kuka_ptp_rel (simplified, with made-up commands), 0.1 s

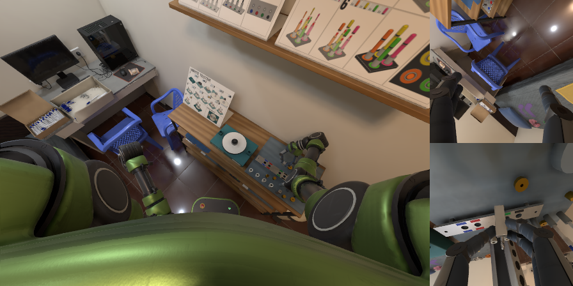R joints 36 23 55 34 -102 103, 427 -422 93, -47 19 -86, -59 -79 14, 12, tips 0 -15 144, 12 14 146, -12 14 147. L joints 35 -18 124 -26 -106 -32, 327 460 215, 42 39 -82, -90 5 -44, 126, tips 0 75 145, 12 -74 147, -12 -74 147. Torso joints 816. Base. Camera 95 4 981, 44 4 -90, 8 -100 0

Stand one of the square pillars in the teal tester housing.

R: PTP_REL {A1 -4.42, A2 -0.19, A3 0.62, A4 -4.37, A5 -0.84, A6 -4.23}
R: GRIP(0.2)
